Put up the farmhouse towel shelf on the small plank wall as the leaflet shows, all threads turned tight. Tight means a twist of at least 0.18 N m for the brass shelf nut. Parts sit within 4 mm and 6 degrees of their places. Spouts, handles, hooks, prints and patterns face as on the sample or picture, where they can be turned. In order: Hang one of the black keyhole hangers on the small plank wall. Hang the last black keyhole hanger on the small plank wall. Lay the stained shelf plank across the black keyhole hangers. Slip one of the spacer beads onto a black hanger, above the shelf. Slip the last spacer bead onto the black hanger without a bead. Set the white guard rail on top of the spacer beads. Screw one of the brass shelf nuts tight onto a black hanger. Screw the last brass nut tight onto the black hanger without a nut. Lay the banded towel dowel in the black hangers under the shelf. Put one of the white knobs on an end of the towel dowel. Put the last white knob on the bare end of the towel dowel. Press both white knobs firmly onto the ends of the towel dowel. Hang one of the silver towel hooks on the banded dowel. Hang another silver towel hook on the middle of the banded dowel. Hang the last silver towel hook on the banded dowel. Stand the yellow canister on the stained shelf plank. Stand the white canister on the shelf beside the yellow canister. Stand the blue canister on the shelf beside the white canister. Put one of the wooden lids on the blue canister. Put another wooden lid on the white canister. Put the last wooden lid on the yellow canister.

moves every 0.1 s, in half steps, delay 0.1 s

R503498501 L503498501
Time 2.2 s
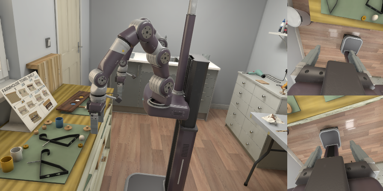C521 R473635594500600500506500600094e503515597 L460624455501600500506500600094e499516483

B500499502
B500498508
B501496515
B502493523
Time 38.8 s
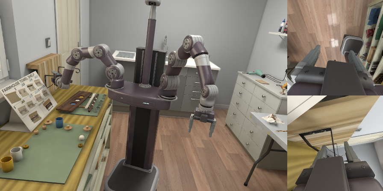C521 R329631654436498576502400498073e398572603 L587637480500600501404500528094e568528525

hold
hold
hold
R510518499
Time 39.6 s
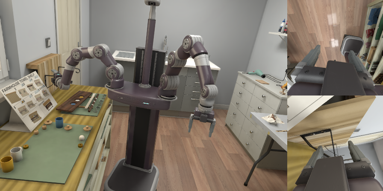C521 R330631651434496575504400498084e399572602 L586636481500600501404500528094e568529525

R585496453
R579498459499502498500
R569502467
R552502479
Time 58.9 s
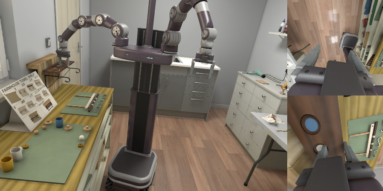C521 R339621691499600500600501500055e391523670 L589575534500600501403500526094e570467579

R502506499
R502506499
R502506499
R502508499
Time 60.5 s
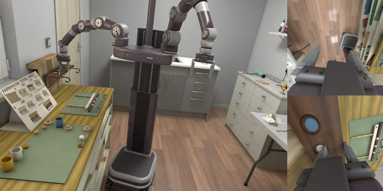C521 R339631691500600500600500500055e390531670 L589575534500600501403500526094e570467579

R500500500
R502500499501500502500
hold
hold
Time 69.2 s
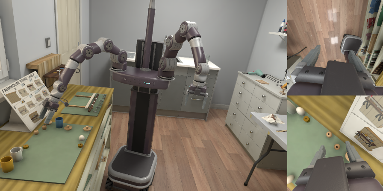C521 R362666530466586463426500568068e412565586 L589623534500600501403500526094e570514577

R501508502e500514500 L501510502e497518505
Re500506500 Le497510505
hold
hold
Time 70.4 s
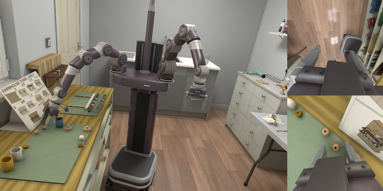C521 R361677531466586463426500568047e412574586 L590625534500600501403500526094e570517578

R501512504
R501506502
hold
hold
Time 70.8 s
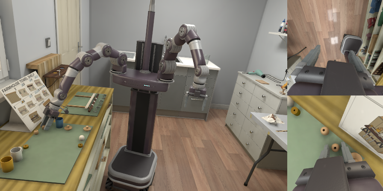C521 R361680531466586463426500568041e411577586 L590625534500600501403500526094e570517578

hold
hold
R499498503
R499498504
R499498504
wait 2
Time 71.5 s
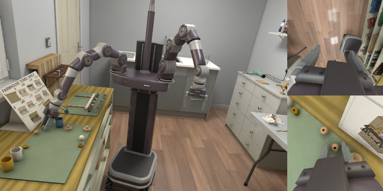C521 R361680531466586463426500568041e411577586 L590625534500600501403500526094e570517578

R501498502499500498460
hold
R501498502500500500500
hold
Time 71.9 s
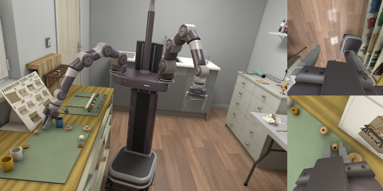C521 R361680531466587463426500568024e411577586 L590625534500600501403500526094e570517578

hold
hold
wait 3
R499490503
R499476503
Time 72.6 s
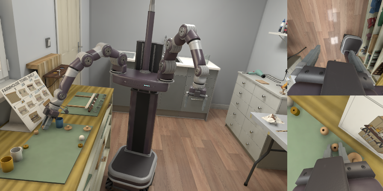C521 R361680531466587463426500568024e411577586 L590625534500600501403500526094e570517578

R503456514500502500500e496450499 Le499502498
R506438532500504500500e492420503 Le499504498
R511428559500506500500e496406518 Le500504500
R516430587500508500500
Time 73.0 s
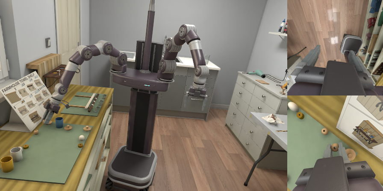C521 R362669536465586464428500569024e411566586 L590625534500600501403500526094e570517578

R519432603500512500500
R519434608501514497500
R515438609501516497500
R514440611502518499500
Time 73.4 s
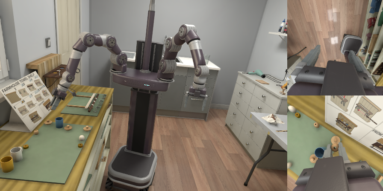C521 R366654557462586466434500575024e413546597 L590625534500600501403500526094e570518579

R508444613502522499500
R502448615502524499500
R497452617502526499500
R493458620502528499500
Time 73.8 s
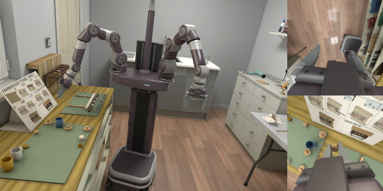C521 R367642581457586473447500585024e416532611 L590625534500600501403500526094e570518578

R488462622502532499500
R483466626502534499500
R478468630502534499500
R476470630502536499500
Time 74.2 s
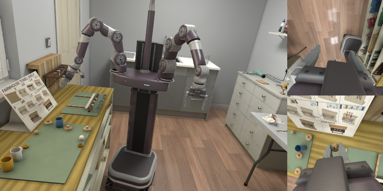C521 R364635608452586483468501595024e420523625 L590625534500600501403500526094e570518578

R475472628502538499500
R474474631503538501500
R474472631503536501500
R474472631502536499500
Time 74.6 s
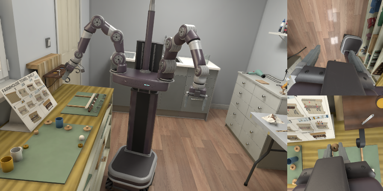C521 R358629635450586497495500600024e422519637 L590625534500600501403500526094e570518578

R475472633502534499500
R477474634501534502500e511506545 Le500500500
R478474636501532502500e509510546
R480472635502530499500e502512546 Le499500503
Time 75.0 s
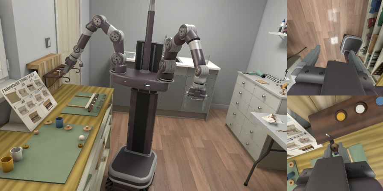C521 R353623661451586510520500598024e423519646 L590625534500600501403500526094e570518578

R480472635502528499500
R480472635502528499500
R478472630502526499500
R478472630503524501500
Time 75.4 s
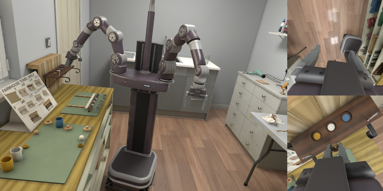C521 R347617689454587519539500592024e422521656 L590625534500600501403500526094e570518579

R479472627503522501500
R478472625503522501500
R478474619503520501500
R480480612500516500500
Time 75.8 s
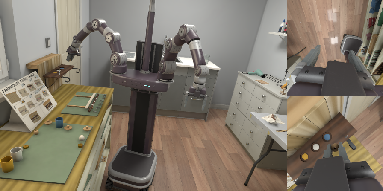C521 R342611716458587527553500585024e418526667 L590625534500600501403500526094e570518579

R485496583500512500500
R492514540503506501500
R498516513
hold
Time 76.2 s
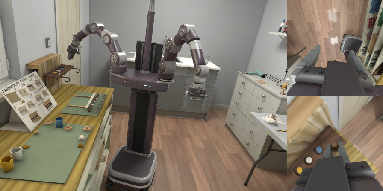C521 R339612730460587530559500581024e413533676 L589625534500600501403500526094e570518579

R502500499
hold
hold
hold
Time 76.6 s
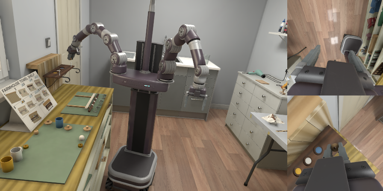C521 R339612730459586530559500581024e413534676 L590625534500600501403500526094e570518579

R501498497
R503498495
hold
hold
hold
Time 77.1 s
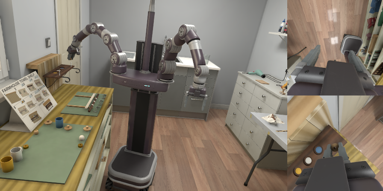C521 R339612730459586530559500581024e413534676 L590625534500600501403500526094e570518579

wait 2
R503500497
R505502496
R505504496
R507506496
R507506496
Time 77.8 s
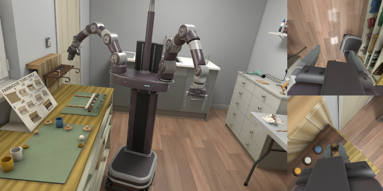C521 R340614729459586530559500581024e413534676 L590625534500600501403500526094e570518579

R507506496
R506506494
R506506494
R505506496
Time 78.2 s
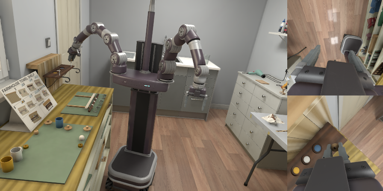C521 R341615728459586530559500581024e414533675 L590625534500600501403500526094e570518579

R504508499
R504510499
R502510499501502502500
R501510497
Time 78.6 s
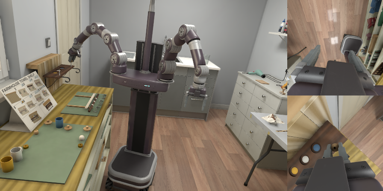C521 R342618728459586530559500581024e414534675 L590625534500600501403500526094e570518579

R501510497500500500500
R500508500
R500508500
R502508499
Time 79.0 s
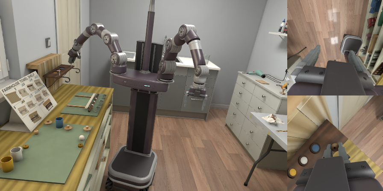C521 R341620728459586530559500580024e413535676 L590625534500600501403500526094e570518579

R502510499
R502510499
R502510499
R501510497
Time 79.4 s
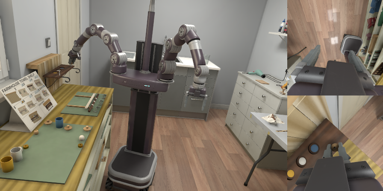C521 R342623728459586530559500580024e412536676 L590625534500600501403500526094e570518579

R501510497
R502508499
R502508499
R502510499
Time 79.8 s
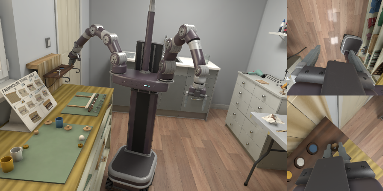C521 R342625728459586530559500580024e412537677 L590625534500600501403500526094e570518579

R502510499
R500508500
R500506500
R501506497
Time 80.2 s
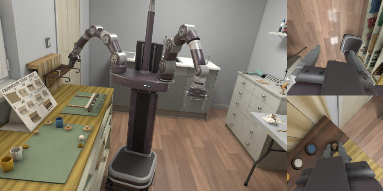C521 R342628728459586530559500580024e411539677 L590625534500600501403500526094e570518579

R501504497
R502502499
hold
hold
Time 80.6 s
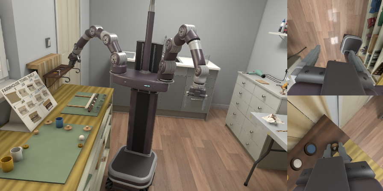C521 R342628728459586530559500580024e411539677 L590625534500600501403500526094e570518579

R502500499500500500517
hold
hold
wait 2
R499492498
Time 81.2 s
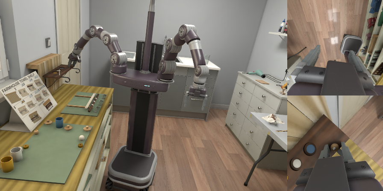C521 R342628728459586530559500580041e411539677 L590625534500600501403500526094e570518579

R501482497
R504466494
R508448487
R509444470500496500500
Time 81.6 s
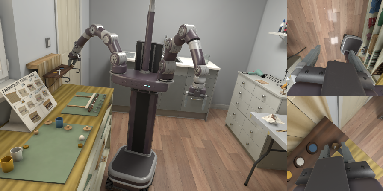C521 R342624727459586530559500580041e412537676 L589625534500600501403500526094e570518579

R510450446500492500500
R507464420500488500500
R506480397500482500500
R505492382498478501500
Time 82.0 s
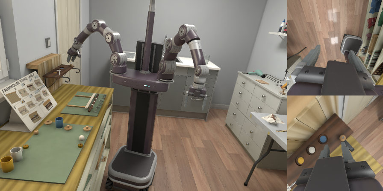C521 R344614714457586528554500584041e417528669 L590625534500600501403500526094e570518579

R505494376497476499500
R505496376499476498500
R505496376499474498500
R505500374497472499500
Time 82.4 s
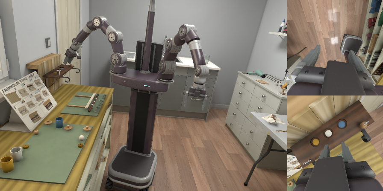C521 R345613687453586520538499592041e422521657 L590625534500600501403500526094e570518579

R505504374498472501500
R505508376498472501500
R505512376497470499500
R505520376497470499500
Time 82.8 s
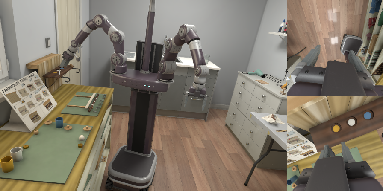C521 R347614661450586510518500598041e425518648 L590625534500600501403500526094e570518579

R506524378498470501500
R506530378500470500500
R506534378499470498500
R505540376497470499500
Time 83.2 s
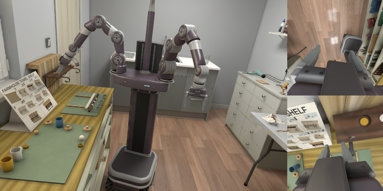C521 R348620636449586499496499600041e424519640 L590625534500600501403500526094e570518579

R505544376498470501500
R508548377498470501500
R510548377498470501500
R510546377498472501500
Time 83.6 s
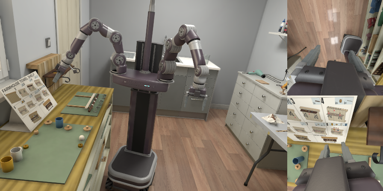C521 R349630610451586487474500597041e418524630 L590625534500600501403500526094e570518579

R512546378498472501500
R512546378498474501500
R510546379498474501500
R511548380500474500500
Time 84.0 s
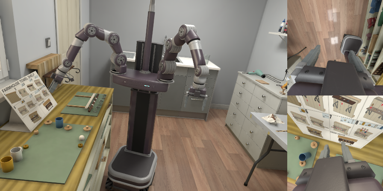C521 R351640585455586478456500590041e413533618 L590625534500600501403500526094e570518579

R513548380500476500500
R513546380498478501500
R512544382498478501500e499566441 Le500498500
R512546384498480501500
